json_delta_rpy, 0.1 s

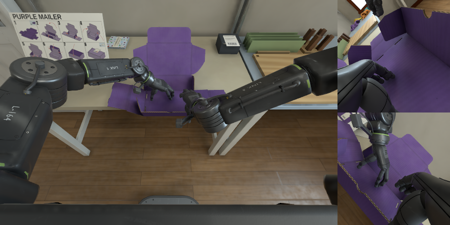R 458 -63 917, 24 6 -97, 95 22 24, 81, tips 12 -13 102, 18 92 102, 4 92 104, -10 93 100, -23 88 86. L 577 36 833, 1 -2 -100, -8 100 -2, 81, tips 13 8 104, 18 -83 106, 4 -89 104, -10 -90 103, -23 -86 87. Base. Head 0 55. Camera 123 0 1374, 57 0 -82, 0 -100 0

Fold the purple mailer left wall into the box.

{"right": {"position": {"x": 12.8, "y": 0.9, "z": 7.0}, "rotation": {"roll": 1.6, "pitch": 2.6, "yaw": -2.1}, "thumb": {"thumb_x": -0.8, "thumb_y": -4.0, "thumb_z": -3.3}, "index": {"index_x": 0.0, "index_y": 3.4, "index_z": -2.4}, "middle": {"middle_x": 0.0, "middle_y": 5.9, "middle_z": -4.1}, "ring": {"ring_x": 0.0, "ring_y": 3.0, "ring_z": -2.0}, "little": {"little_x": -1.3, "little_y": 3.4, "little_z": -3.8}}, "left": {"position": {"x": -0.3, "y": 0.1, "z": 0.2}, "grip": 0.81, "thumb": {"thumb_x": -0.2, "thumb_y": 2.5, "thumb_z": -0.9}, "index": {"index_x": 0.0, "index_y": -1.1, "index_z": -0.7}, "middle": {"middle_x": -0.3, "middle_y": -0.9, "middle_z": 0.3}}}
